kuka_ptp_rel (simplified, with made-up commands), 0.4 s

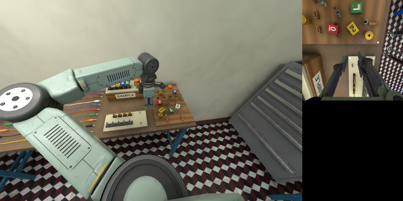R joints -58 107 80 122 70 90 23, 613 -39 78, -1 1 -100, -100 -3 1, 29. Torso joints 594. Base. Head -7 47. Camera 235 -9 516, 68 -8 -73, -12 -99 0

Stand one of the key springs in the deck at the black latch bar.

PTP_REL {A1 16.74, A2 1.17, A3 4.79, A4 -10.22, A5 0.80, A6 -1.23, A7 -5.66}
